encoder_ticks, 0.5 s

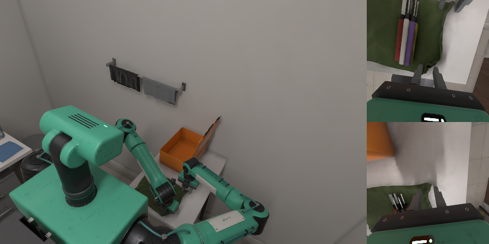R joints 73 34 -94 101 73 -79 67, 551 -125 28, 0 0 -100, 3 -100 0, 31. L joints 81 0 -109 110 -117 81 -64, 387 -102 40, 21 1 -98, 1 -100 -1, 28. Torso joints 653. Base. Camera -135 -372 1063, 72 34 -61, 49 -86 10
2878,2434,978,3195,2878,1147,2816,31,2968,2050,806,3300,720,2970,1324,28,653,0,0,2048

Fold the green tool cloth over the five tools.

2866,2431,977,3186,2868,1155,2812,31,2957,2049,794,3290,707,2961,1324,28,652,0,0,2048
